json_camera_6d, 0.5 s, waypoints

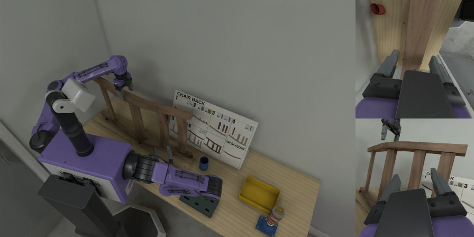R -90 171 1311, -15 -97 17, 91 -20 -36, 74. L -300 -148 1364, 3 65 76, -53 65 -54, 76. Base. Camera 1381, -3 -65 -76
{"right": {"position": [-0.090, 0.171, 1.311], "rotation": [-0.382, -0.103, -0.918, 0.912, -0.204, -0.356], "gripper": 0.074}, "left": {"position": [-0.300, -0.148, 1.364], "rotation": [0.850, 0.386, -0.359, -0.527, 0.654, -0.543], "gripper": 0.076}, "base": [0.000, 0.000, 0.000]}

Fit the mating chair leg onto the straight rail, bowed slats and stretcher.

{"right": {"position": [-0.084, 0.208, 1.306], "rotation": [-0.382, -0.099, -0.919, 0.912, -0.202, -0.357], "gripper": 0.074}, "left": {"position": [-0.303, -0.204, 1.298], "rotation": [0.849, 0.386, -0.360, -0.527, 0.654, -0.542], "gripper": 0.076}, "base": [0.000, 0.000, 0.000]}
